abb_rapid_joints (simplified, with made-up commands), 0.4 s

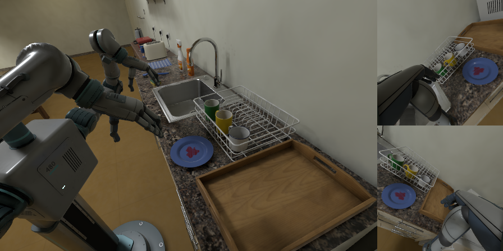R joints 143 35 85 104 78 98 -155, 432 0 314, 0 0 -100, 95 30 0, 93, tips 15 -10 122, 21 103 119, 4 105 123, -13 105 119, -28 101 98. L joints 150 91 89 126 -19 -155 114, 336 343 291, 0 0 -100, -95 -30 0, 93, tips 15 10 122, 21 -103 119, 4 -105 123, -13 -106 119, -28 -102 98. Torso joints 764. Camera 633 -332 593, -15 78 -61, 99 11 -11
T_ROB_R: MoveAbsJ [142.6,34.9,85.2,104.3,78.3,98.2,-155.2], v10, fine, tool0;
T_ROB_R: g_MoveTo 93.1;
T_ROB_R: Set_thumb [14.8,-9.7,122.0];
T_ROB_R: Set_index [21.3,103.4,119.1];
T_ROB_R: Set_middle [3.9,105.1,122.9];
T_ROB_R: Set_ring [-12.6,105.3,119.5];
T_ROB_R: Set_little [-28.4,101.5,98.4];
T_ROB_L: MoveAbsJ [150.3,90.5,89.3,125.9,-18.6,-154.9,114.4], v10, fine, tool0;
T_ROB_L: g_MoveTo 93.1;
T_ROB_L: Set_thumb [15.0,9.7,122.0];
T_ROB_L: Set_index [21.3,-103.4,119.1];
T_ROB_L: Set_middle [3.9,-104.9,122.9];
T_ROB_L: Set_ring [-12.6,-105.6,119.4];
T_ROB_L: Set_little [-28.3,-101.5,98.4];
Set_torso [764.4];

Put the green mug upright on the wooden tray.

T_ROB_L: g_MoveTo 84.4;
T_ROB_L: Set_index [17.3,-103.4,119.1];
T_ROB_L: Set_middle [3.9,-65.8,116.9];
T_ROB_L: Set_ring [-12.6,-69.6,120.4];
T_ROB_L: Set_little [-27.3,-82.5,105.4];
